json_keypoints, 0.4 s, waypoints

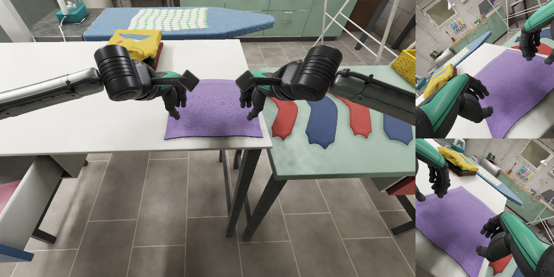R 529 -105 941, 12 13 -98, 97 19 14, 26, tips 15 25 125, 21 66 125, 4 66 125, -13 67 122, -27 69 109. L 528 73 943, 13 -13 -98, -97 19 -15, 25, tips 15 -26 125, 21 -66 126, 4 -66 125, -13 -66 122, -27 -68 109. Base. Head 0 42. Camera 140 0 1282, 65 0 -76, 0 -100 0
{"right": {"points": [514.9, -119.9, 1058.9, 506.4, -109.0, 937.5, 551.4, -100.1, 944.0], "thumb": [15.0, 24.5, 124.7], "index": [21.1, 66.0, 125.4], "middle": [3.8, 65.8, 125.3], "ring": [-12.6, 66.6, 121.6], "little": [-27.2, 68.6, 109.4]}, "left": {"points": [513.3, 88.8, 1061.3, 506.4, 77.6, 940.0, 550.2, 69.1, 946.6], "thumb": [14.8, -25.7, 124.8], "index": [21.0, -65.9, 125.7], "middle": [4.0, -65.9, 125.3], "ring": [-12.8, -66.5, 121.5], "little": [-27.2, -68.3, 109.2]}, "base": [0.0, 0.0, 0.000], "head": [-0.002, 0.734]}

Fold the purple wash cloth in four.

{"right": {"points": [599.1, -116.2, 1070.0, 581.4, -109.5, 949.1, 628.9, -101.0, 952.3], "thumb": [15.0, 24.9, 124.7], "index": [21.1, 68.2, 125.4], "middle": [3.8, 68.5, 125.3], "ring": [-12.6, 69.2, 121.6], "little": [-27.2, 70.4, 109.4]}, "left": {"points": [597.9, 91.0, 1072.0, 580.6, 84.4, 951.1, 627.6, 76.1, 954.3], "thumb": [14.8, -24.9, 124.6], "index": [21.0, -68.9, 125.8], "middle": [4.0, -68.0, 125.3], "ring": [-12.9, -69.4, 121.6], "little": [-27.1, -70.4, 109.2]}}
